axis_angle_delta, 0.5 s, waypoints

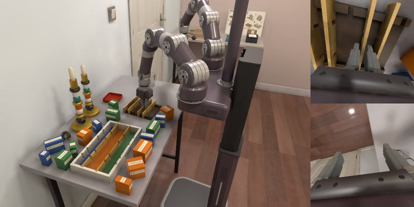R 353 -546 239, 0 0 -100, 0 100 0, 94. L 414 -36 39, 0 0 -100, -100 1 0, 17. Base. Camera -157 1041 813, 36 -77 -53, -91 -42 1

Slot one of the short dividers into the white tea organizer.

right position: 0.0 0.1 0.0; rotation: -0.66 -0.75 -0.05 0.1
left position: 0.0 0.0 0.0; rotation: 0.28 -0.82 0.49 0.2; gripper: 0.0
base: 0.0 -0.1 0.0
